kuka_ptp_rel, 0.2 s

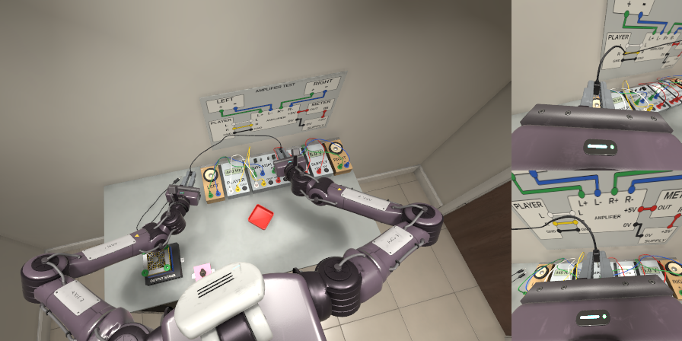R joints 56 75 -87 116 5 -41 -94, 590 -290 1091, 89 0 -45, 0 -100 0, 11. L joints 81 46 -124 110 31 -39 -102, 590 66 1090, 88 -39 -29, -40 -91 0, 11. Torso joints 874. Base. Camera 69 -29 2067, 43 -13 -89, -28 -96 0

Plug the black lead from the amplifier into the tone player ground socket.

R: PTP_REL {A1 0.15, A2 -0.78, A3 0.23, A4 -1.04, A5 -0.52, A6 0.24, A7 0.25}
R: GRIP(0.0)
L: PTP_REL {A1 0.02, A2 -0.30, A3 0.36, A4 -0.61, A5 -0.65, A6 0.17, A7 0.58}
L: GRIP(0.0)
